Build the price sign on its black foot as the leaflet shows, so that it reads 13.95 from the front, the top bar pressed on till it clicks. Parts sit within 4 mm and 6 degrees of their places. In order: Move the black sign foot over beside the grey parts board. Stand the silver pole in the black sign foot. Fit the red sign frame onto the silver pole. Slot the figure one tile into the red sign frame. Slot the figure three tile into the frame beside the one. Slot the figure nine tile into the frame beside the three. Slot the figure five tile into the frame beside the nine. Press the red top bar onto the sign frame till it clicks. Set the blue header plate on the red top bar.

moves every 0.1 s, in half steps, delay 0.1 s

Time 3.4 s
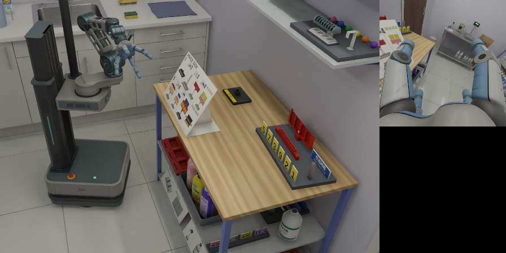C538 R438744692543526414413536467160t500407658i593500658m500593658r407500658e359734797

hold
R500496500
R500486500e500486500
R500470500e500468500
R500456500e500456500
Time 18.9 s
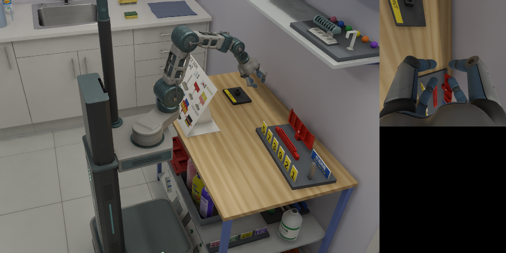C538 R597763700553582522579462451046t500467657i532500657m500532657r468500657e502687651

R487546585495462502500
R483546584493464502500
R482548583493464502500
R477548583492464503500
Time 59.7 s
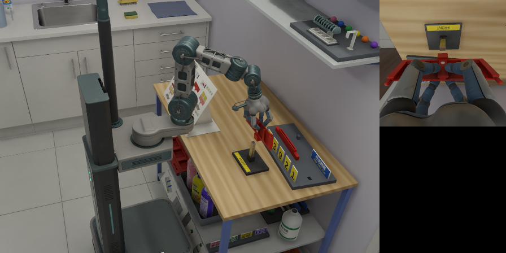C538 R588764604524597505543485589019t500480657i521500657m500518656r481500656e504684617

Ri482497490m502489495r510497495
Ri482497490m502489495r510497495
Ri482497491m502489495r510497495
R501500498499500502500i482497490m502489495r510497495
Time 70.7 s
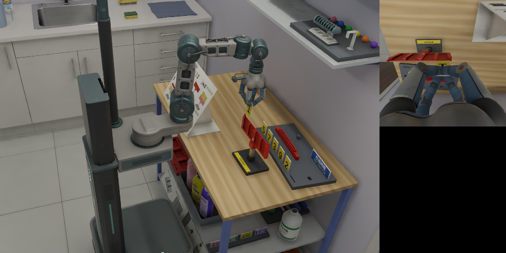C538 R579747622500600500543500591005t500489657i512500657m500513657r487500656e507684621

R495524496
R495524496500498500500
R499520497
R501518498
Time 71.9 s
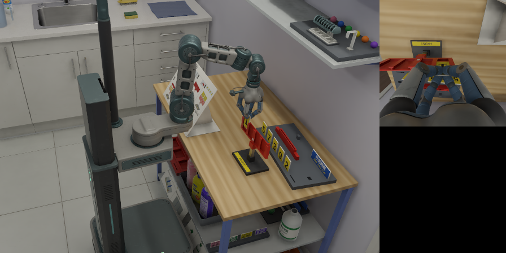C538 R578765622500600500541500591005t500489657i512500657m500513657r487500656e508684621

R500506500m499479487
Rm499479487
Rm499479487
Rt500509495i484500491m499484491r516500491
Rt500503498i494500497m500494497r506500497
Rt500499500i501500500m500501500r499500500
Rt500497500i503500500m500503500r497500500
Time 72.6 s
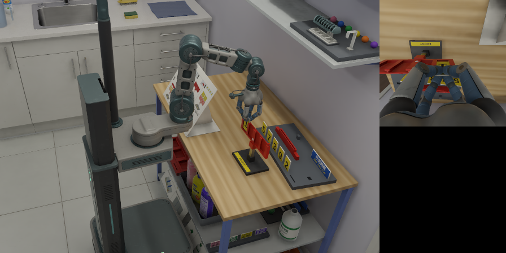C538 R578768622500600500541500591007t500488657i512500657m500514657r486500657e508684622

Rt500496500i504500500m500504500r496500500
hold
hold
Rt500499500i502500500
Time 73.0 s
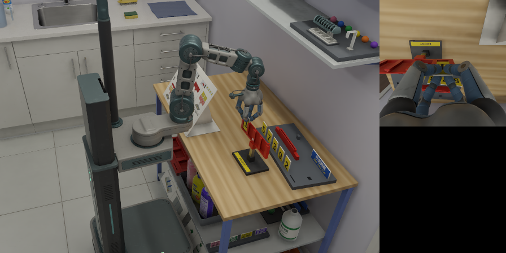C538 R578768622500600500541500591015t500484657i516500657m500517657r482500657e508684622

R500498500t500496500i505500500m500503500r497500500
R500484500t500495500m500503500
R501468498501500498500t500496501
R507460498501500492500r498500501
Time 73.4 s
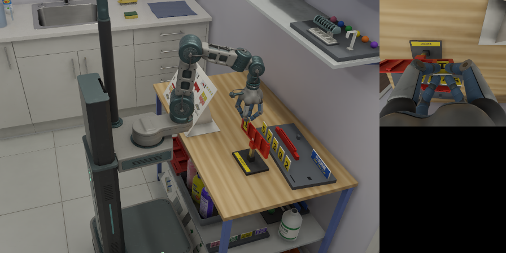C538 R578766622500600500541500591022t500480657i520500657m500520657r480500657e508684621

R519462501501502485500
R544470504500502477500m500501501
R566482506500504472500
R583502506502506473500m500501500
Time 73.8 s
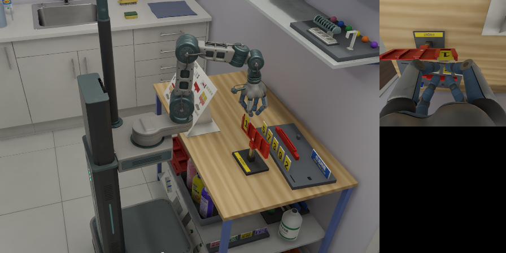C538 R585758622513599500542494591024t500478658i521500657m500521657r478500658e505684621

R592524505504506474500
R589546502503506480500
R583560501503506486500
R577572501505504493500
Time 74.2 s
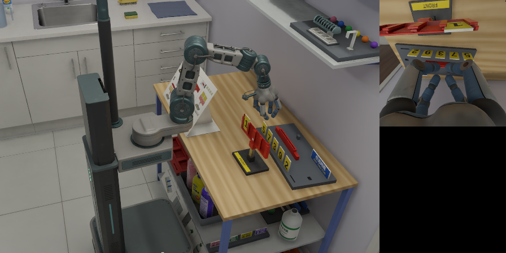C538 R604764623528596501545486588024t500478658i521500657m500522657r478500658e513685621

R571578499504504500500
R561578497505504510500
R550574498504504517500
R533560497503502516500
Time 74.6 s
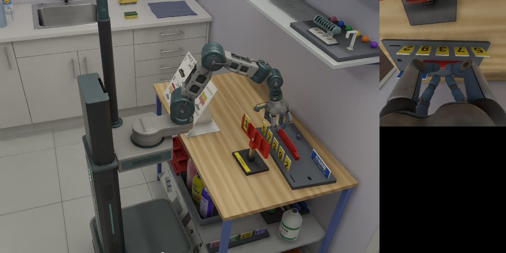C538 R618780623524597503548485587024t500478658i521500657m500522657r478500658e532691620

R518542498502500511500
R506522500
hold
hold
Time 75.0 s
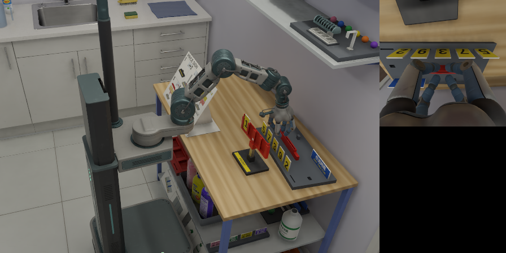C538 R621788623517598504549488586024t500478658i521500657m500522657r478500658e543698618

hold
R496506500500500504500
R492512499498500510500
R488522498496500518500
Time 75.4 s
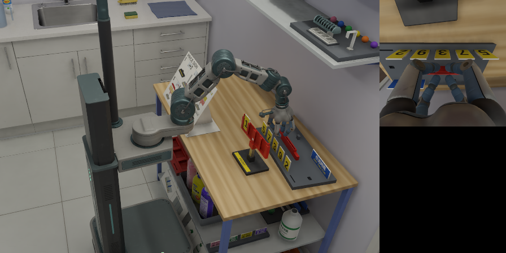C538 R620789623515599504549489586024t500478658i521500657m500522657r478500658e543698618

R486528497494500521500
R488534498496500518500
R493536497498500512500
R494536498498500506500
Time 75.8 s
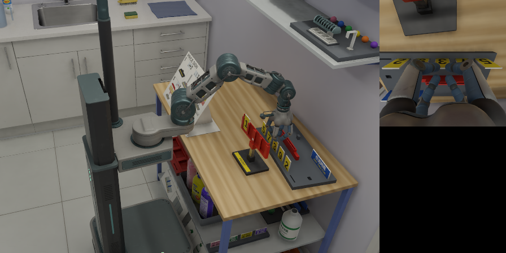C538 R617795622502600501550498586024t500478658i521500657m500522657r478500658e548702619

R498532499
R499518502
hold
hold
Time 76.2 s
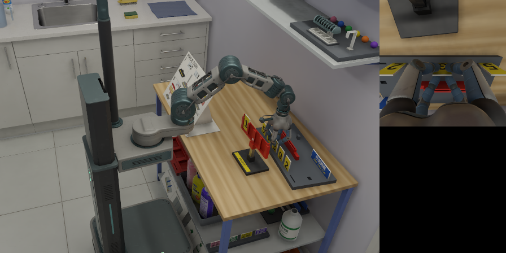C538 R617800622501600500550500586024t500478658i521500657m500522657r478500658e551705619

Rt500506500i495500500m500496500r506500500
hold
Rt500506500i495500500m500496500r506500500
Rt500506500i495500500m500496500r506500500
Rt500506500i495500500m500496500r506500500
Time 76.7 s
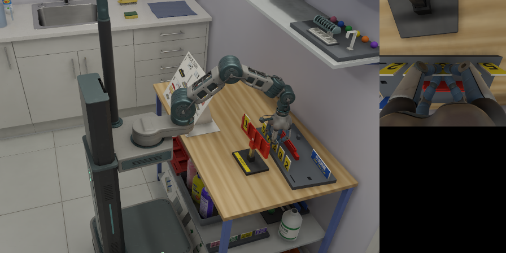C538 R617800622501600500550499586014t500485658i516500658m500518657r484500658e551705619

Rt500501499i495500500m500496500r501500499
Ri499500500m500498500
Rt500508496i492500495m500492496r511500494
Rt500514493i484500490m500485491r520500489
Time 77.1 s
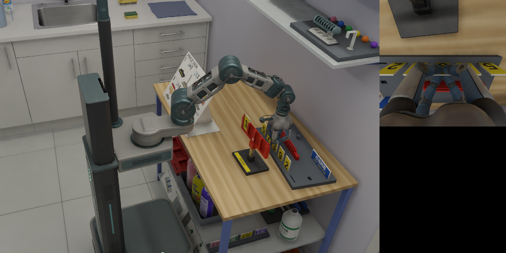C538 R617800622501600500550499586010t500486658i513500658m500515658r485500658e551705619

Rt500517491i478500486m500479487r526500486
R500498500r524500486
R500488500
R500476500t500515492
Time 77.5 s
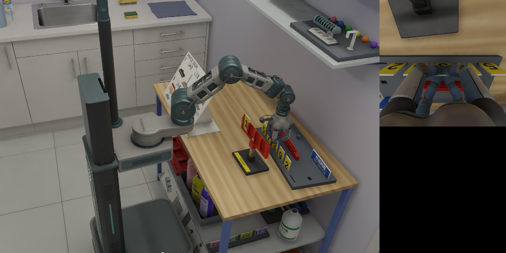C538 R617800622501600500550500586006t500489657i512500657m500513656r488500657e551705619

R500470500
R500470500
R500482500
R498494499
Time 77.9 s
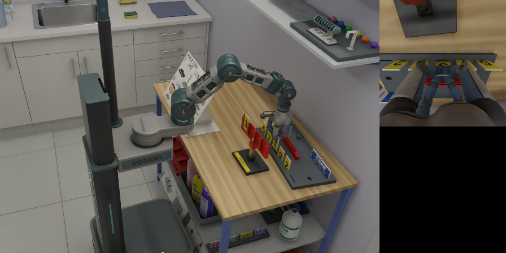C538 R617794622501600500550499586006t500489657i512500657m500513656r488500657e549703619

hold
R500500500
R498498499
R490484498499500497500
R480466497496500494500
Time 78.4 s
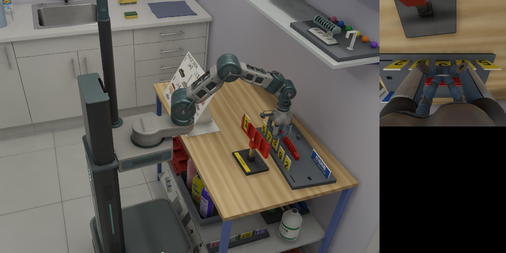C538 R617793622501600500550499586006t500489657i512500657m500513656r488500657e549703619

R469440492495496485500
R461420490496494477500
R465404485497492473500
R471400485498492476500e406456501
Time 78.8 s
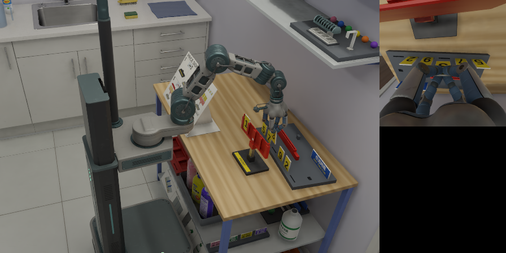C538 R610780620514599498547495588005t500489657i512500657m500513656r488500657e536693620

R463406480500492487500e415470498
R445412475501494498500
R430418471501496509500
R425426472501496515500
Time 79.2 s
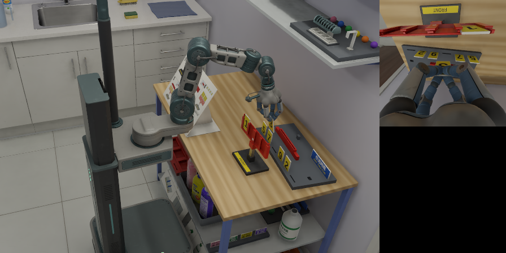C538 R601760615523597499542491590005t500489657i512500657m500513656r488500657e517686619

R427438472502498524500
R433450475501498530500
R453470482500498528500i480499487m499481488r523499486
R473488492500500522500i480499487m499481488r523499486
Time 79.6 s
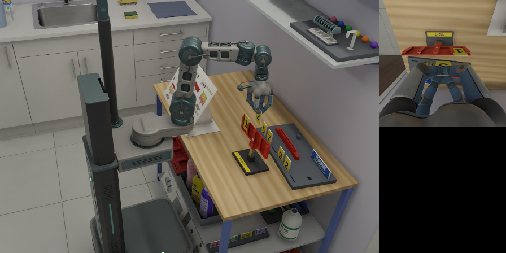C538 R586747610507600500541497591005t500489657i512500657m500513656r488500657e509684617

R488498498501500513500i480499488m499481489r523499486
Ri480499488m499481489r523499486
Ri480498488m499481489r523498486
Ri480498488m499481489r523498486
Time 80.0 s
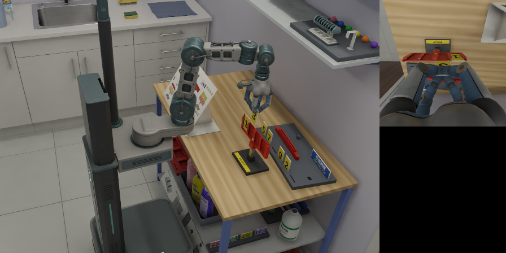C538 R583747609500600500541500591005t500489657i512500656m500513656r488500657e511685616

R500502500i480498488m499481489r523498486
R501514498i480498488m499481489r523498486
R501524498498498499500i480498488m499481489r523498486
R501526498i480498488m499481489r523498486
R500520500i480498488m499481489r523498486
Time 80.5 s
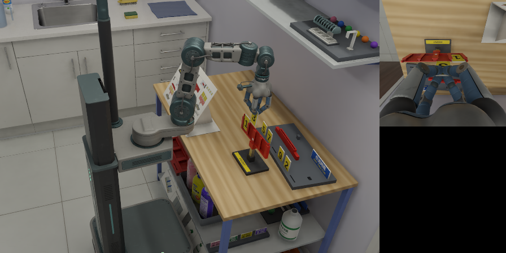C538 R583749609500600500541500591005t500489657i512500656m500513656r488500657e512685616

R497518501i480498487m499481488r523498486
R500520500i480498487m499481488r523498486
R500530500i480498488m499481489r523498486
R500540500i480498488m499481489r523498486
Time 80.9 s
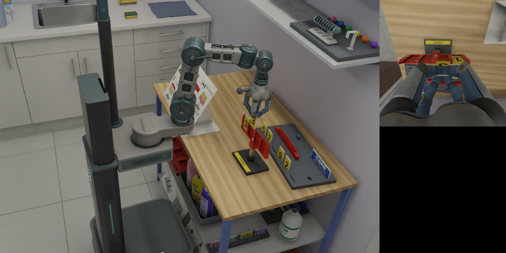C538 R583754609500600499541501591005t500489657i512500656m500513656r488500657e512685616

R499544502i480498488m499481489r523498486
R499544502i480498488m499481489r523498486
R499542502i480498488m498481489r523498486
R500536500i480498487m498481488r523498486
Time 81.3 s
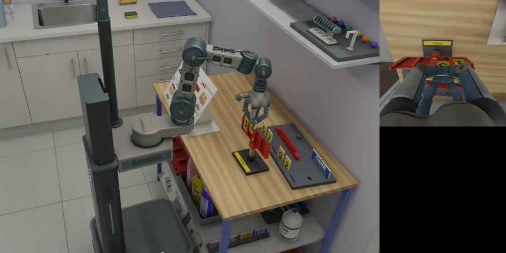C538 R583763609500600499541501591005t500489657i512500656m500513656r488500657e513685616

R500520500i480498487m498481488r523498486
Ri480498488m498481489r523498486
Ri480498488m498481489r523498486
R500502500i480497488m498481489r523497486
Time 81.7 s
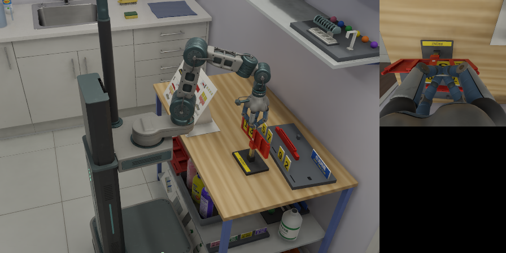C538 R583768609500600499541501591005t500489657i512500656m500513656r488500657e514685616

Rt500511494i484498491m499486492r518498490
Rt500504498i495499497m500495497r506499497
Rt500499500i501500500m500501500r499500500
Rt500497500i503500500m500503500r497500500
Rt500496500i504500500m500504500r496500500
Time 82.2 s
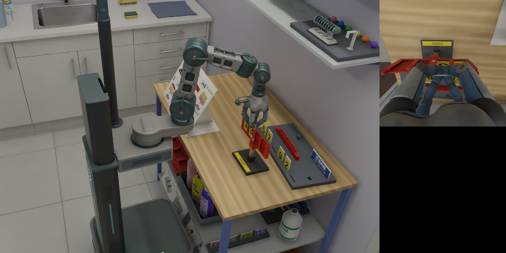C538 R583767609500600499541501591008t500487657i513500657m500514656r487500657e513685616

hold
hold
Ri500500499m500498500
R500498500t500495500i504500500m500502500r495500500
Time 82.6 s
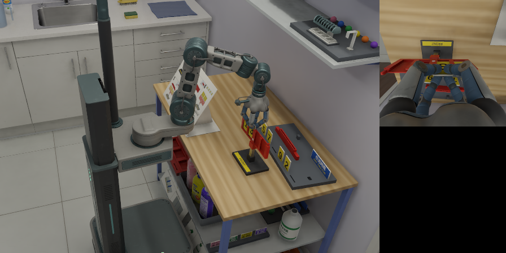C538 R583768609500600499541501591015t500484657i516500657m500518656r484500657e514685616

R500484500m500503501
R500468500501500498500i504500501m500504501
R506462500501500492500
R518464498499500485500
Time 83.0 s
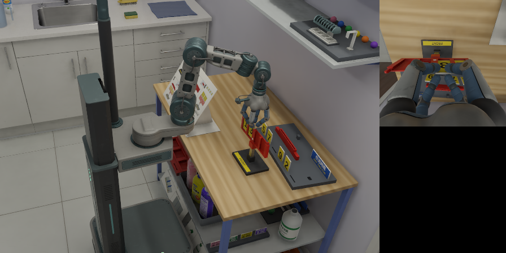C538 R583765609500600500541500591022t500479657i520500657m500520657r479500657e512685616

R544470497498502478500i501500500
R567480498498504471500m500501500
R584502498500506472500
R591522496501506475500
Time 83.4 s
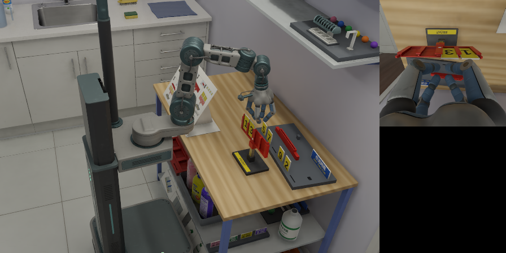C538 R592758609516599499541495591023t500479657i521500657m500521657r479500657e511685616

R590544493503506480500
R582560492503506486500
R574572492505506493500
R567578491504506500500
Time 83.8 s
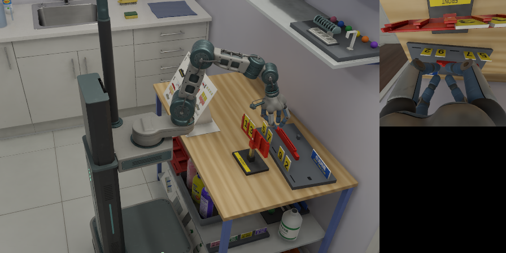C538 R611766608529596499544488589024t500479657i521500657m500521657r479500657e522687614

R559580492507504509500
R549576495507504515500
R532560495507502515500
R515540499504500512500
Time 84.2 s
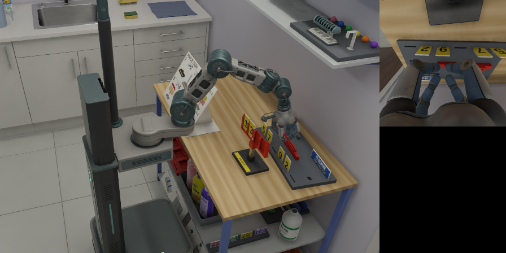C538 R623782606522597502548487587024t500479657i521500657m500521657r479500657e541696610

R504520500502500505500
hold
hold
hold
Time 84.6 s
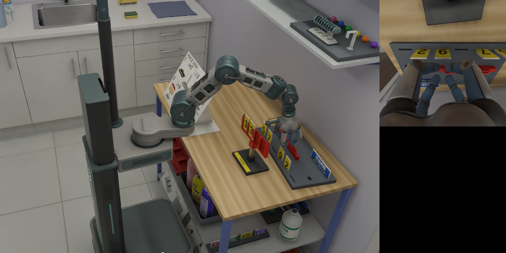C538 R625788606517598504549488586024t500479657i521500657m500521657r479500657e546700609

R496506499499500504500
R492512499498500510500
R490520498496500518500
R487528495494502521500
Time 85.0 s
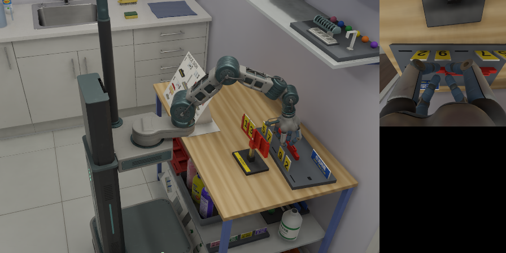C538 R624789606514599504549490586024t500479657i521500657m500521657r479500657e548701609

R488534498496502518500
R492536499498500512500
R494536498
R499532497499500502500
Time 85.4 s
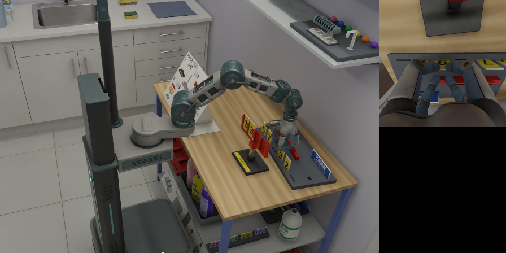C538 R622796605501600501551499586024t500479657i521500657m500521657r479500657e553706609

R500518500
R500506500
hold
Rt500505500i496500500m500495500r505500500
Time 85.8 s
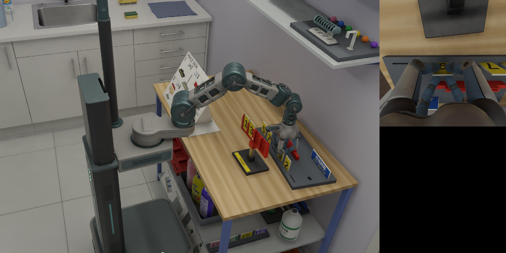C538 R622800605500600500551500586024t500479657i521500657m500521657r479500657e555708609

hold
Rt500505500i496500500
Rt500505500i496500500m500495500r505500500
Rt500505500i496500500m500495500r505500500
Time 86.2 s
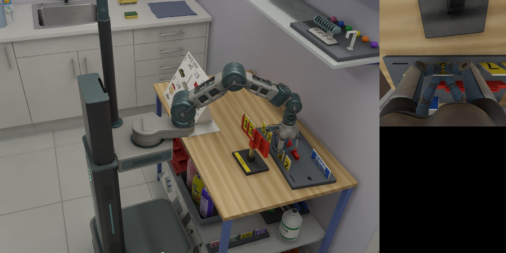C538 R622800605501600500551500586014t500484658i517500657m500517657r483500657e554708609

Rt500505500i496500500m500495500r505500500
Rt500500499i495500500m500500499r499500500
Rt500505498i495500498m500494497r506500497
Rt500510494i488500493m500486492r515500492
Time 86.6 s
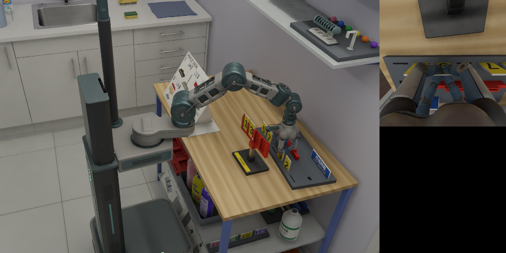C538 R622800605501600500551500586010t500486658i514500658m500515658r485500658e554708609

Rt500515491i481500487m500478487r523500486
R500498500t500515491i480500487m500478486r523500486
R500486500t500514492m500479487
R500474500r521500487
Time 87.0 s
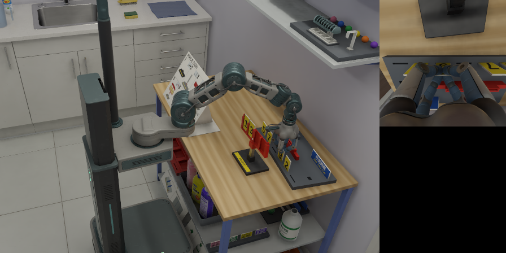C538 R622800605501600500551500586005t500489657i512500656m500512656r487500657e554708609

R500470500
R500472500
R500482500
hold
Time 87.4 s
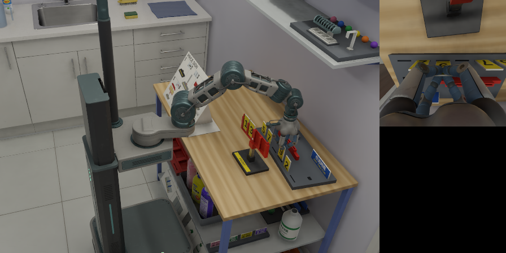C538 R622794605501600500551499586005t500489657i512500656m500512656r487500657e553706609

hold
hold
R495486502500498496500
R490468503500498489500
R486446503499498480500
